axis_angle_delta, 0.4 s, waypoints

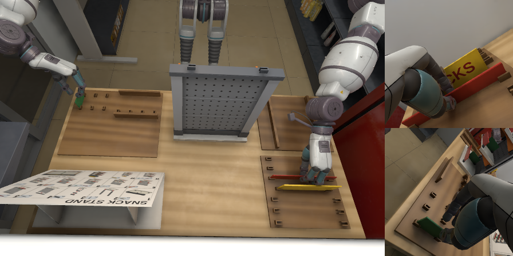R 568 -534 947, 26 3 -96, -1 100 3, 15, tips 22 40 153, 30 76 155, 6 76 155. L 880 362 901, 35 0 -94, -94 1 -35, 0, tips 21 -48 153, 29 -67 154, 5 -68 154. Base. Camera 1081 -80 1639, -46 3 -89, -1 100 4

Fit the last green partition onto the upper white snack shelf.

right gripper: 1.5; thumb: 0.0 0.0 0.0; index: 0.0 0.0 0.0; middle: 0.0 0.0 0.0
left position: -0.5 -0.1 4.9; thumb: 0.2 -1.8 -0.6; index: 0.0 1.0 -0.4; middle: 0.1 0.6 -0.3
base: 0.0 0.0 0.0
